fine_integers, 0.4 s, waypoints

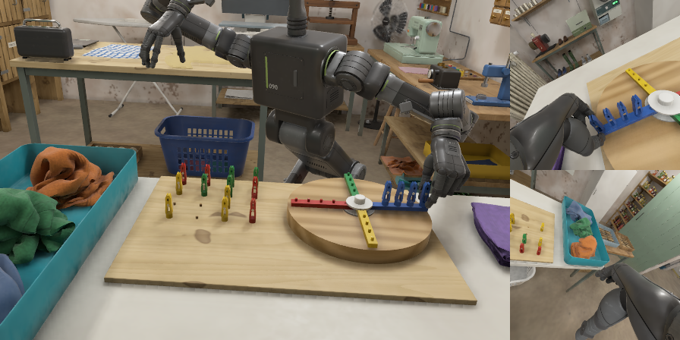R 436 -185 274, 0 0 -100, 100 0 0, 96, tips 15 -12 123, 21 106 124, 4 106 125, -13 107 122, -28 104 102. L 363 579 78, 17 -13 -98, -76 -65 -5, 10, tips 16 -28 124, 15 -62 126, 6 -44 64, -10 -42 57, -22 -41 52. Base. Camera 1253 773 510, -72 -55 -42, -62 78 4
43602,-18491,27384,22212,22200,13,9600,1496,-1203,12307,2111,10564,12424,395,10632,12533,-1255,10667,12163,-2815,10435,10223,36308,57908,7778,27934,-12902,3298,1006,1603,-2822,12389,1547,-6238,12570,642,-4419,6407,-1011,-4200,5738,-2208,-4103,5219,0,0,0

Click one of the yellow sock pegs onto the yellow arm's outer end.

43548,-18581,27382,22221,22213,-14,9600,1492,-1200,12307,2112,10562,12425,393,10631,12533,-1256,10666,12164,-2816,10434,10224,36308,57855,7687,27936,-12909,3301,2247,1563,-2084,12402,1484,-7351,12499,641,-4378,7336,-1015,-4076,6341,-2158,-3959,5712,19,-26,-4
